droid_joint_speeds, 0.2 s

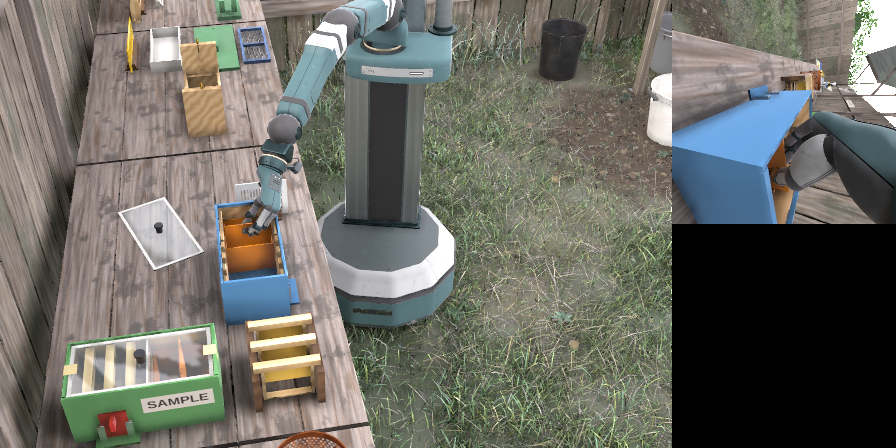R joints 15 69 45 13 -55, 864 -243 102, 29 -59 -75, 90 43 1, 18, tips 15 30 125, 21 63 125, 4 63 125. Torso joints 644. Base. Camera 2241 150 1222, -78 -11 -62, -13 99 -1

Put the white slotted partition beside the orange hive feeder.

[0.00, -0.11, 0.04, 0.07, 0.00, 0.81, 0.000, 0.000, 0.000, 0.000, 0.000, 0.000, 0.000, 0.000, 0.000, 0.000, 0.000, 0.000, 0.00]
